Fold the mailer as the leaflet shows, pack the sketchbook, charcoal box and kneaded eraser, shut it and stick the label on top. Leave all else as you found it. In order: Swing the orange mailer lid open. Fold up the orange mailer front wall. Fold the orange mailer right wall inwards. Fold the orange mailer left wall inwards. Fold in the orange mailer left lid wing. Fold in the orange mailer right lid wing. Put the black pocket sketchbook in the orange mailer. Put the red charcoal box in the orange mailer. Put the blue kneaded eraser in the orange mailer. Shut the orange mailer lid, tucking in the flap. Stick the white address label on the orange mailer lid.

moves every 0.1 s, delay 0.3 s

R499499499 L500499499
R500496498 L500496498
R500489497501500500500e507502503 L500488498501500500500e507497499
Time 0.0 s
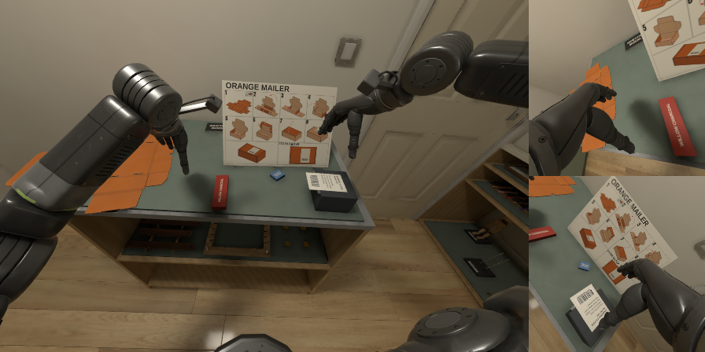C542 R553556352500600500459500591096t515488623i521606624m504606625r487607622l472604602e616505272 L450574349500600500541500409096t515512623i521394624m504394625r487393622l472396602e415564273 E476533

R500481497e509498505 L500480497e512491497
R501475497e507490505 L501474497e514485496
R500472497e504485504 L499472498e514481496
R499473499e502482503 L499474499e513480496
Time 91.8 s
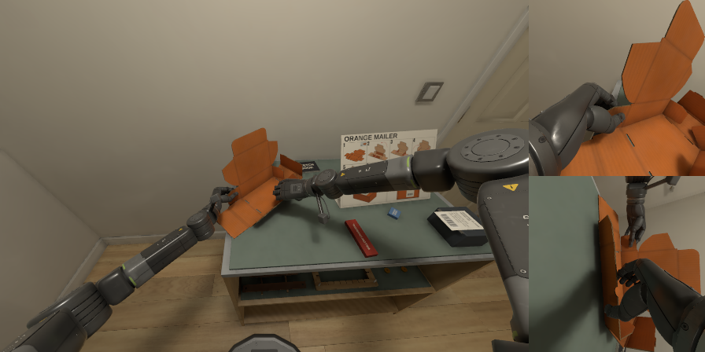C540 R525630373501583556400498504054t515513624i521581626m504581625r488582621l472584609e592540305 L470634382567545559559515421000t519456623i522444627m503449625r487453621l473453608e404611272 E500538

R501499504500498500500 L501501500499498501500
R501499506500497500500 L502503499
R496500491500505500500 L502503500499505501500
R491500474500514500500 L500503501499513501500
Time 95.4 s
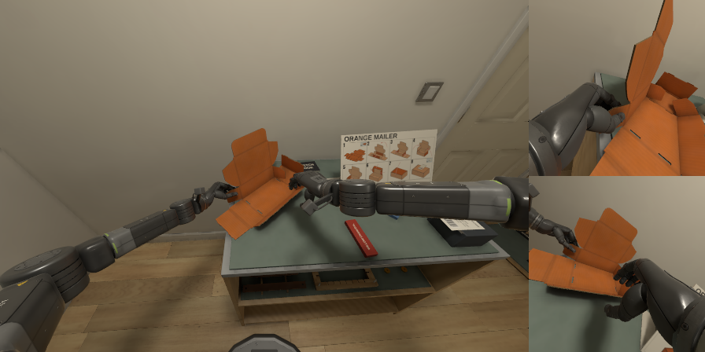C539 R528604352482594529462466586054t515513624i521581626m504581625r488582621l472584609e617545287 L469634383584549525520515403000t520456622i522444627m504449625r488453622l473453608e396592284 E500538

R488523542494495495500e455490528
R490523537494495495500e455499525
R491522536495495495500e458511522
R490522536496495495500e464528518
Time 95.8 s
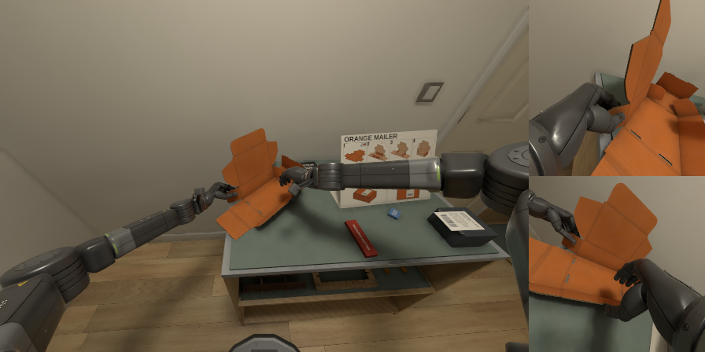C540 R522618373489598516451481585054t515513624i521581626m504581625r488582621l472584609e597541302 L469634383584549525520515403000t520456622i522444627m504449625r487454622l473453608e396592283 E500538

R490523534496495496500e471547513
R492526529495495496500e469553510
R495530524495495496500e461548507
R495529517496496497500 Lt495470483
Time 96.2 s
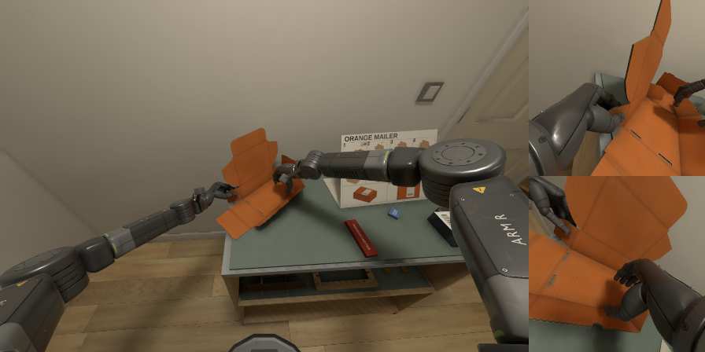C540 R518628389495600507443491582054t515513624i521581626m504581625r488582621l472584609e581552310 L469634383584549525520515403000t520456622i522444627m504449625r487454622l473453608e396592283 E500538

R498523507
R501516500 L501502498
R502506499 L500500499
R503504495500502499500 L500500500500501502500
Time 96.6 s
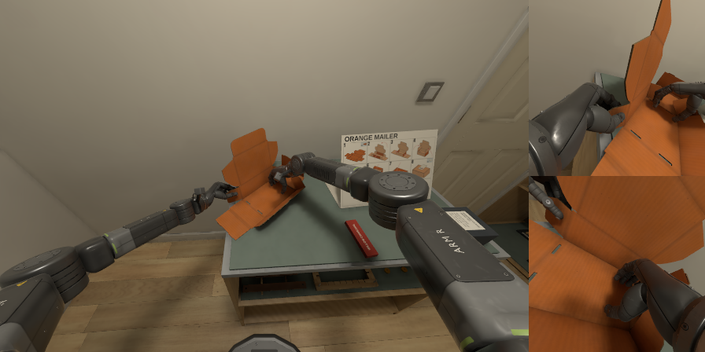C540 R516640396499600501439499579054t515513624i521581626m504581625r488582621l472584609e567568312 L469634383584549525520515403000t520456623i522444627m504449625r487454622l473453608e396592283 E500538

R504504490500507499500 L501499501500501504500
R505504483500512500500 L502499501500501505500
R506504477500515500500 L503498500501501506500
R507505474499516500500t502496501e515476499 L504497500502501506500
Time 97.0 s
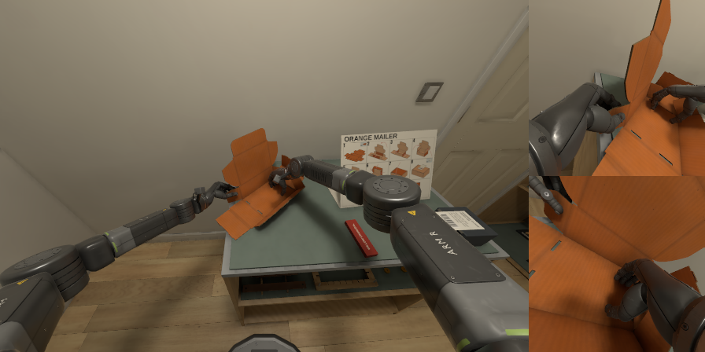C540 R516640396500600501441499581053t514514624i521583626m504581625r488582621l472584609e567568312 L469634383583550525520515403000t520457623i522444627m504449625r487454622l473453608e396592284 E500538

R505505473499517501500i500498499e514486498 L505498501502501506500
R502505472499518501500t503494501e514497497 L505498501503501507500
R500505471499519500500t504489501e511502497 L505498501504501507500
R498505470500520500500t505486501i500501500e505503499 L503498500504501506500
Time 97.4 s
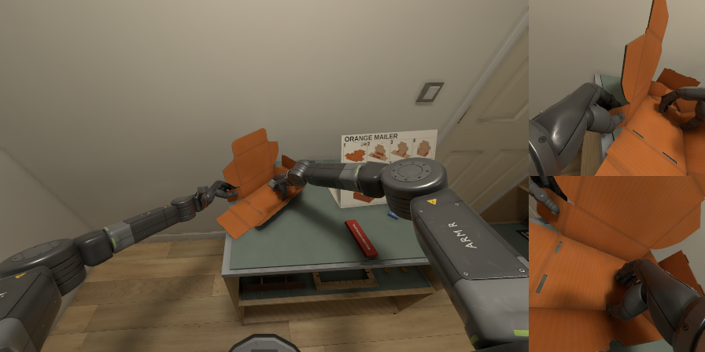C539 R518640388500600501460499592049t513518624i521582626m504581625r488582621l472584609e574558312 L470634384579556525517518403000t519457623i522444626m504449625r487453622l473453608e396588286 E500538

R495504470500520500500t505484501e500502500 L502499499504501505500
R493505471500519500500t505482501e496504501 L501499499505501505500
R492505473500518500500t505481501e492505502 L501500500506500504500
R491505476500517501500t505481500e490505502 L501500500506500503500
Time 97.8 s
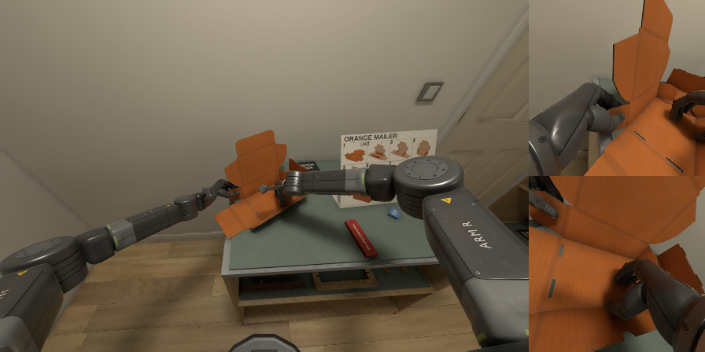C540 R517640377500600501487499599045t513521624i521581625m504582625r488582621l472584609e578556311 L471634384575561527514525404000t519457623i522444626m504449625r487454622l473453608e396588287 E500538

R490505478500515501500t505480500 L500501500505501502500
R491505482499511500500t505480500 L499502500504501501500
R494505488t504481500 L498504500
R497502493 L498505500501499501500
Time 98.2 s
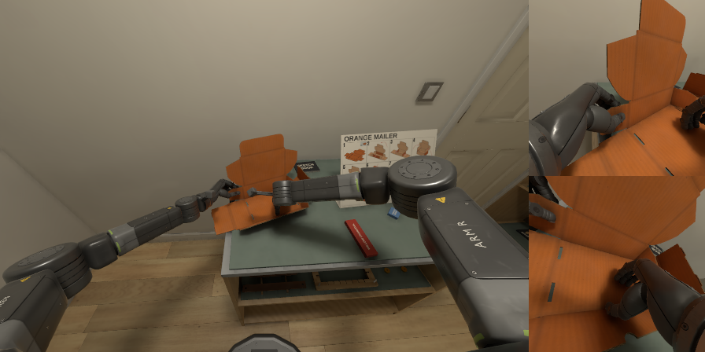C539 R514640368500600502516498599051t515516624i521581625m504582625r488582621l472584609e575557312 L472634384573562531511533406000t520457623i522444626m504450625r487455621l473453608e397592285 E500538

R499496494t503483499
R500486495502501503500t500486499
R503472494506501509500t496492499 Lt494470482m501507496
R505463492509501514500t495498499e533484491 L498504500500497501500
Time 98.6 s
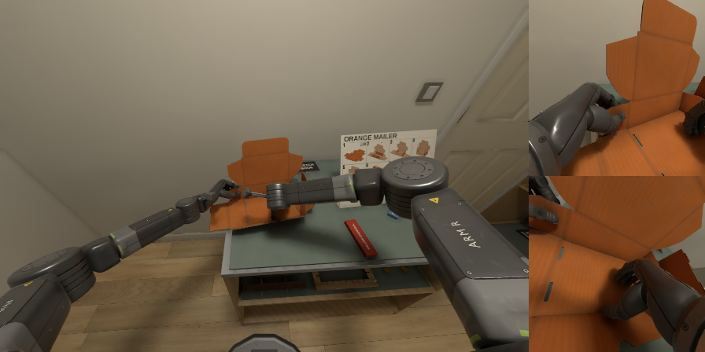C539 R512640365500600500520500598061t522505625i521581625m504581625r488582621l472584609e573557313 L472634384573561531511535407000t520456623i522444626m504450625r488455621l473453608e398594284 E500538

R507460491510501516500t496510500 L499504498501492501500
R509461490510500516500t497513500 L500504496502487501500t493470482i496526487m500508494
R514464489510500517500t499512500 L502504495502484500500e508524486
R520467488510501517500 L502505495501483500500e511524487
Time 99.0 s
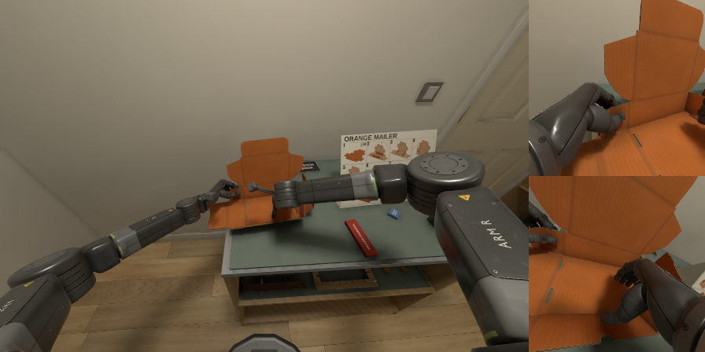C539 R513626363482598512522492597066t516500624i521581625m504581625r488582621l472584609e586552309 L472634385571561535515535408000t520456622i522443626m505450625r488455621l473453608e398596283 E500538

R527473487509501517500 L503505495501483500500m501506497e515525488
R529480486509501517500 L503505496502484500500e517523490
R531492487509501516500 L503505497502486500500
R526500490508500513500 L502505498501490500500
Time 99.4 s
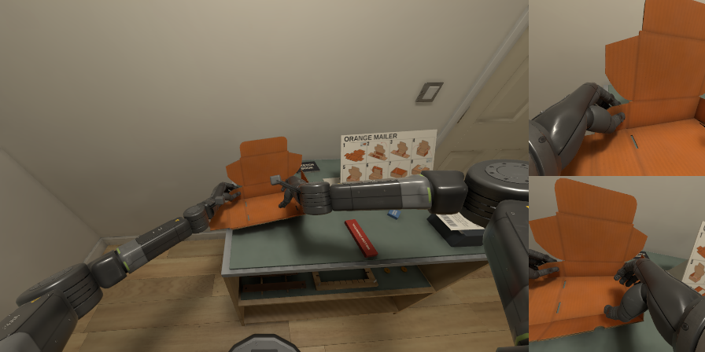C539 R519613359462589525525484595055t515512624i521581625m504581625r488582621l472584609e601551302 L472634383563560549533536413000t520456622i523443626m503450624r488455621l473453608e400602279 E500538

R514502495504500507500
L500505501500498500500
R498500501500500500500
R498500501500500500500
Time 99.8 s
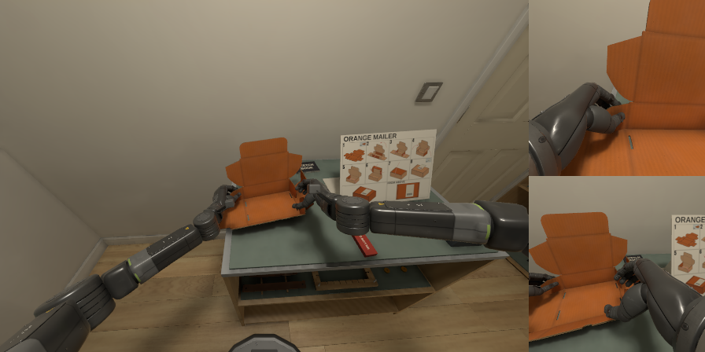C539 R530609355444575535530479593054t515512624i521581625m504581625r488582621l472584609e619558286 L472634383554559560547538421000t520456622i523443626m504450625r487454622l473453608e405609277 E500538

hold
R500500501t500499500i500502500
Rt499491501i500512499m500506500r500502500
Rt498475498i500527494m500518498r500514499l500507498
Rt499463491i500537488m500536491r500530494l499518494
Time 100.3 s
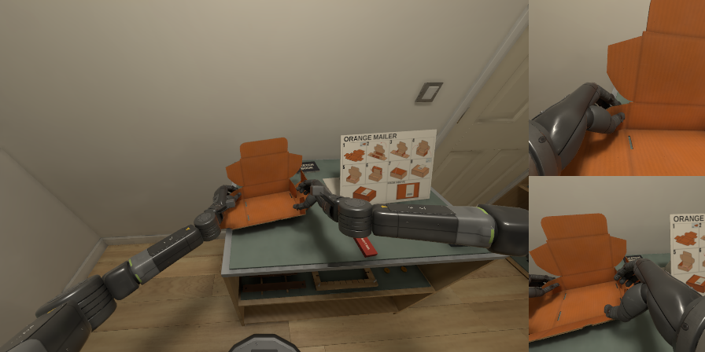C539 R530609355444575536530479593054t515512624i521581625m504581625r488582621l472584609e619559285 L473634382554558561548538421000t520456622i523443626m504450625r487454622l473453608e405610276 E500538

Rt499465485i500533485m500536488r500538487l498528486
Rt499477486i500522488m500529486r500533485l499528482
Rt501488489i500510493m500515490l498522481
Rr500509494
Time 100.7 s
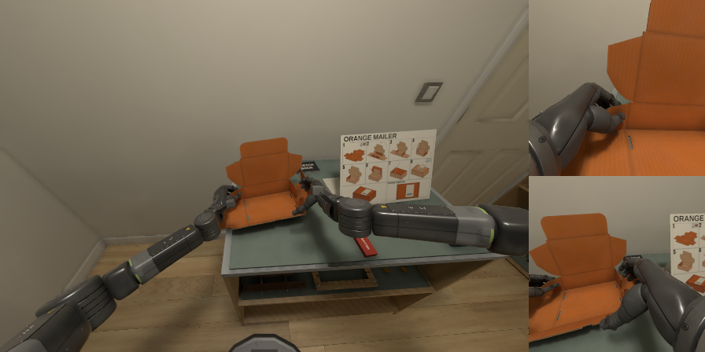C539 R530609355444575536530479593096t514481620i521615617m504609620r488604618l472597606e619559286 L473634382554558561548538421000t520456622i523443626m504450625r487454622l473453608e405610276 E500538

Rr500503498l499506493
R506502504500498500500l500502498 Lt493471483r501502499
R522507513500493500500e511495486 L500505500
R534513523499488500500e514493482 L501504499
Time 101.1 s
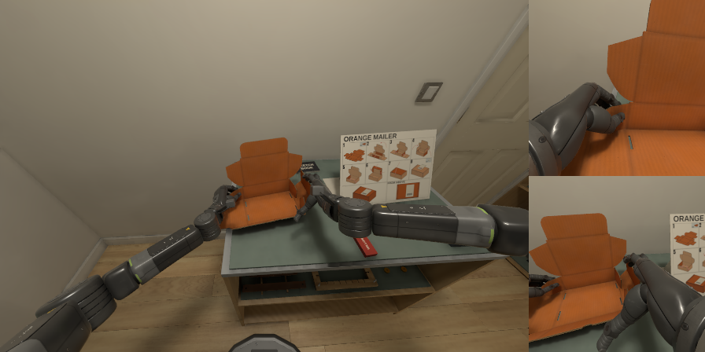C539 R530609355444575536530479593096t515464606i521629607m504630608r488630605l469623585e619559285 L473634382554558561548538421000t520456622i523443626m504450625r487454622l473453608e405610276 E500538

R534519528499486500500e508495490 L501504498
R529526529500486500500 L502503498
R521533525500486500500l500500499 L501503498
R513532517500489500500 L501503498
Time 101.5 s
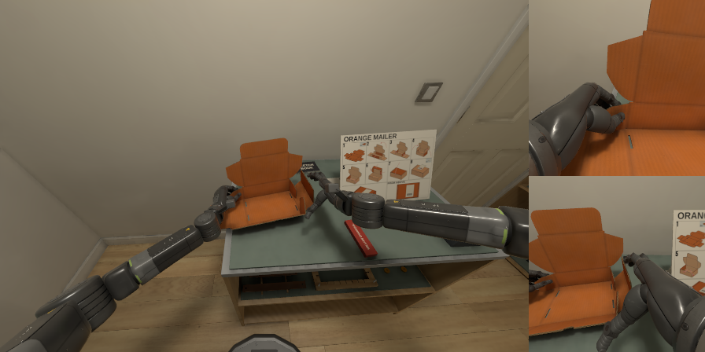C539 R541614363440575526516479597096t515463606i521630607m504630608r488631604l469625584e623557280 L473634382554559561548538421000t520456622i523444626m504449625r488454622l473453608e405610276 E500538

R506517507500495500500 L501503498
hold
R500499499500500499500
L501503498
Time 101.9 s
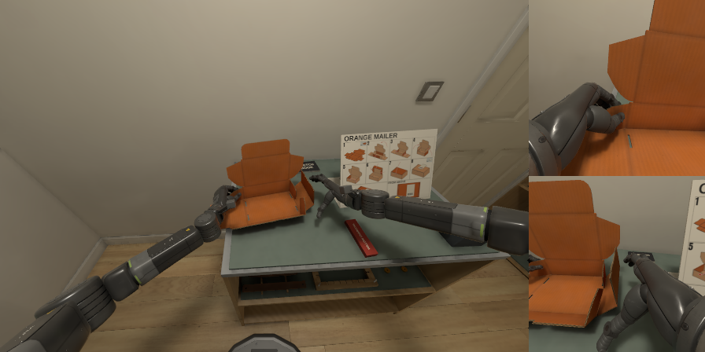C540 R548626370436575516500480598096t515463606i521630607m504630608r488631604l470623586e621561282 L473633381553559561548538421000t519456622i523444626m504449625r488454622l473453608e405610275 E500538

hold
hold
R494502497500498497500
R488506494501497494500
R484505495502500492500
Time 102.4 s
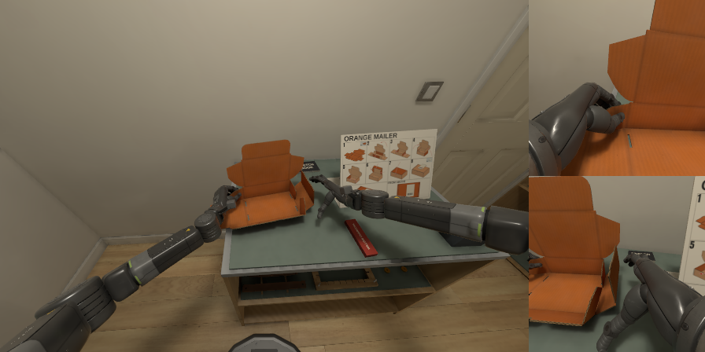C540 R548626370437576516500480598096t515463606i521630607m504630608r488631604l470623586e621561283 L473633381553559561548538421000t519456622i523444626m504449625r488453622l473453608e405610275 E500538

R483502496504504490500
R483500497504507489500
R483500496503507490500
R483499496502507490500
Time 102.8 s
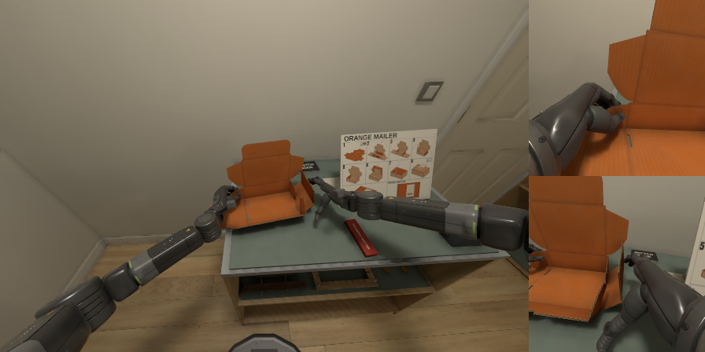C540 R544629368444581517498478597096t515463606i521630607m504630608r488631604l470623586e619560286 L473633381553558561548538421000t519456622i523444626m504449625r488453622l473453608e405610275 E500538

R485499497501506491500e484494516
R490500498501503494500e489494511
hold
Ri501499501 Li496527487r501504498
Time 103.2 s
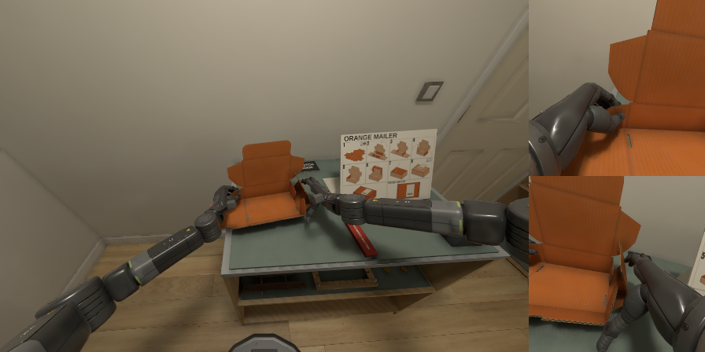C540 R537629367459587526504473596096t515463606i521630607m504630608r487631604l470623586e613559292 L473633381553558561548538421000t519456622i523444626m504449625r488453622l473453608e405610275 E500538

hold
R500498500500500499500t500503503i500496503m500497503r500497503l501496504
R499496502499501495500t500509508i500491508m500492508r500491507l502491509
R498494503499501490500t500512510i500488510m500488510r500487510l501488511
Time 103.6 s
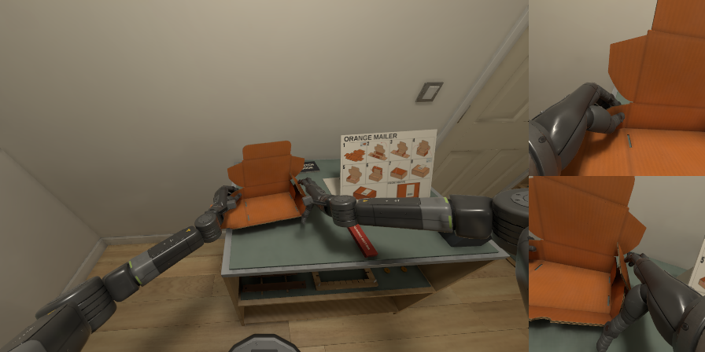C539 R536629367462589527505472596096t515463606i521630607m504630608r488631604l470623586e612558293 L473634381553558561548538421000t519456622i522444626m503449625r488453622l473453608e405610275 E500538

R497495503500500490500t500510508i500487510m500487510r500487509l500488509 L499503500499503500500
R497497502500500492500t501501501i500485509m500487508r500488508l500492506 L498503500499506500500
R497497503501500493500t500493494i500485509m500487507r500489507 L498503501499507500500
R497498503501499494500t500499498i500496501m500501498r500497502l499505497 L498503501499507500500t494472484i497528486
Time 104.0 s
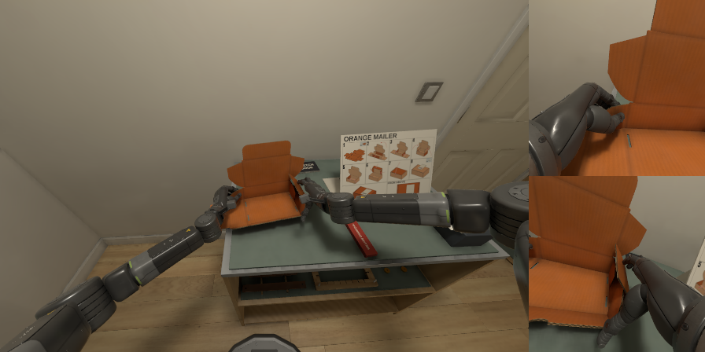C539 R536628368471592527503473596096t515472614i521622615m504621617r488620613l472610598e609554296 L473633381554558561548539421000t519456622i521444626m503449625r488453622l473453608e405609276 E500538

R496498501500499494500t500508504i500494502m500500499r500496502l499501499 L498503500499507500500
R496498501500499494500t500511506i500495501 L498503500499507500500
R495498502500498493500t500506503i500496502 L498503500500507500500
R496498502500498493500t500504501i500496502m500498501r500498501l500499501e489490507 L498503500500507500500
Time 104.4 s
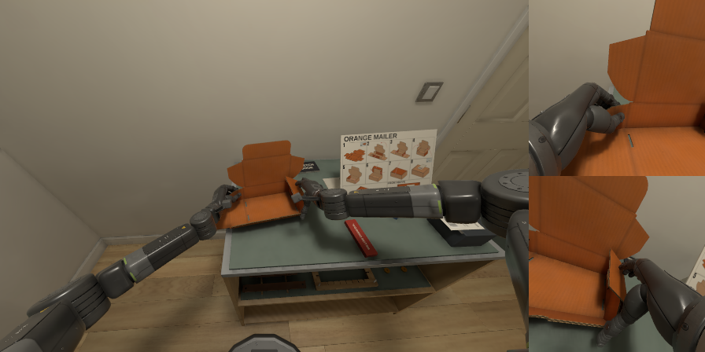C539 R535627369480594528500471596096t515471613i521612621m504611622r488610620l472606601e605552298 L473633382560559555539538416000t519456622i522444626m503449625r488453622l473453608e402607276 E500538

R496497501500497493500t500504501i500496502m500497501r500497501l500499501 L498503501499507500500
R495497501500497493500t500505502i500494502m500497502l500498502 L498503501499506500500
R495497501500497493500t500506503i500494503m500497502r500497500 L499503499499504500500
R496498502499497493500t501506503i500494503m500497502l500498501e491495505
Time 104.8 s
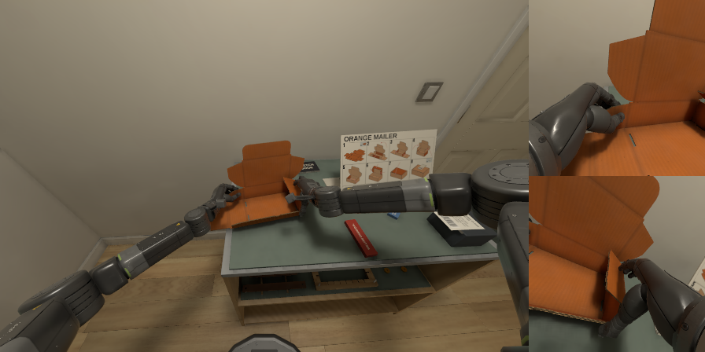C539 R534626370489595528495471596096t515480618i521609622m504610623r488607621l472605602e601548301 L472634382565559548530538413000t519456622i522444626m503449625r488453622l473453608e400604278 E500538

R496499502499497493500t501507503i500494502m500496501r500498500l500499500e493500504
R496499501499497494500t501509502i501492502m500495501r500497500l500499501e496503503
Rt501511503i501491502m500493501r500495500l500498501e497502502
Rt501511503i500491502m500494500r500495500
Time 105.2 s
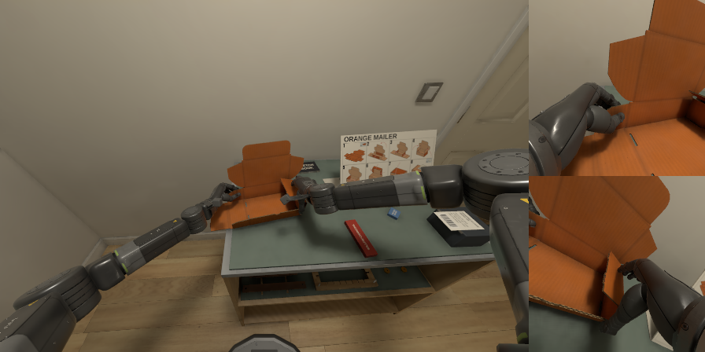C539 R533626371497596528488472595096t514486620i520605624m504606625r488603622l472601604e598546303 L472634382567559545526538411000t519456622i522444626m504449625r488453622l473453608e399603278 E500538

Rt501511503i500491502m500495500r500496500l500498501
Rt501519504i500484500m500488499r500493500l500495502 L500503499500500500500
Rt500511503i500488500m500491500r500490500l500491503
R500500500t500503501i500494499m500495500
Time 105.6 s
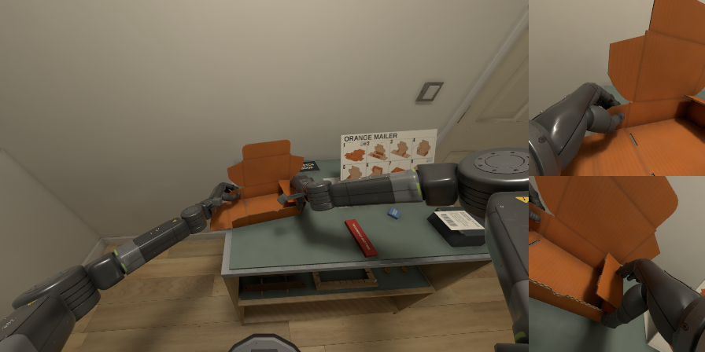C539 R532625371501596527484474595087t515496624i521597626m504598625r488598622l472598606e597547303 L472633382567559545526538411000t519456622i522444626m504449625r488453622l473453608e399602278 E500538

Rt501499500r500494500l500495502
Rt501497499i500501499
R500500500501500499500t501496499r500498500l500498500
R497500499502498494500r500498500l500498500
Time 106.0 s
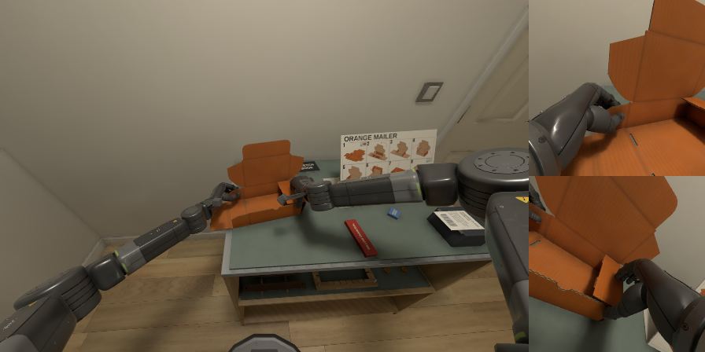C539 R532625371501596527484474595070t514503626i520587626m504589625r488588622l472589609e597547304 L472633383567558545526538411000t519456622i522444626m504449625r488453622l473453608e399603278 E500538

R494501498502495488500l500498500
R494501498502494485500t500499500i501500500l500499500e484499508
R494501499502494484500i501500500e486502507
R495502499501494485500e485501507
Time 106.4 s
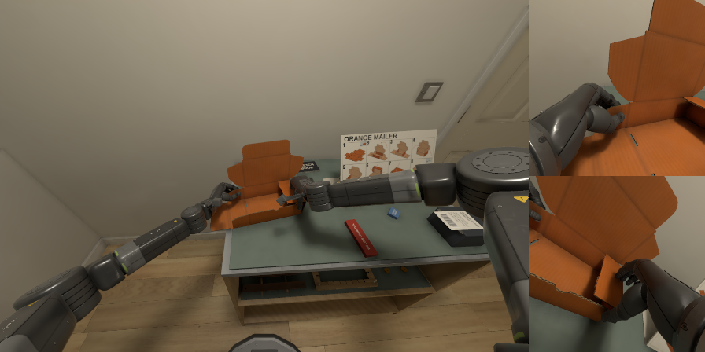C539 R532625371504596528482473595075t515498625i520588625m504589625r488585622l473587609e596546304 L472633382567559545526538411000t519456622i522444626m504449625r488453622l473453608e399603278 E500538

R495504499500495485500e484502507
R495505498500497484500e481505508
R496505498500499484500t500501500e480505508
R498503499500500490500
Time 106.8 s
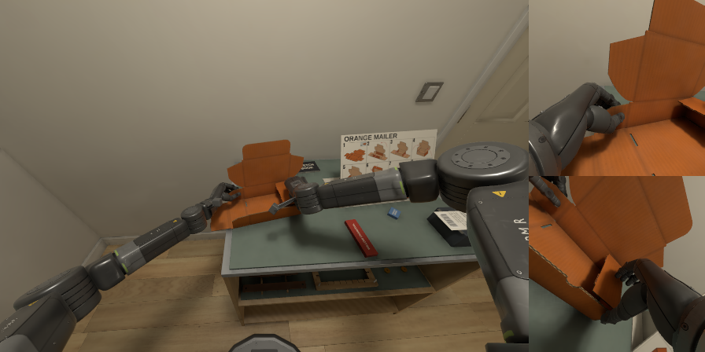C539 R530626371525591532466477591078t515496625i521588625m504589625r488584622l473586609e588546308 L472633382567558545526538411000t519456622i522444626m504449625r488453622l473453608e399603278 E500538

hold
L500503498
hold
hold
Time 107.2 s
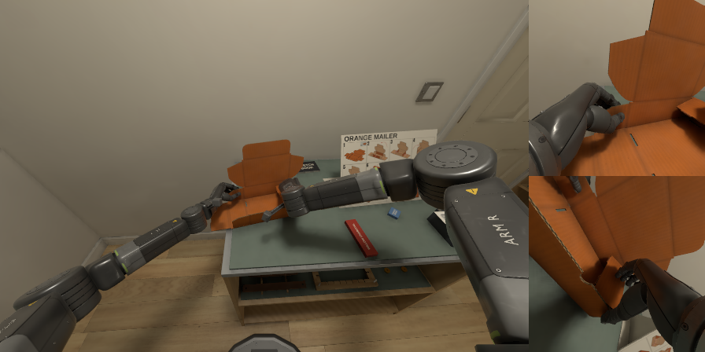C540 R529627371541585533461483591078t515496625i521589625m504589625r488584622l473586609e583547310 L473633382568558545526538411000t519456622i522444626m504449625r488453622l473453608e400603278 E500538

R503500497499497499500t501500500i500500501
R506501495499494499500t500498499i500504500m500504500r500505501l500505499
R507501495499493499500t500493499i500510500m500512500r500512500l499514495
R507501497499492499500t500491498i500511499m500517499r500522499l500515494e516504494
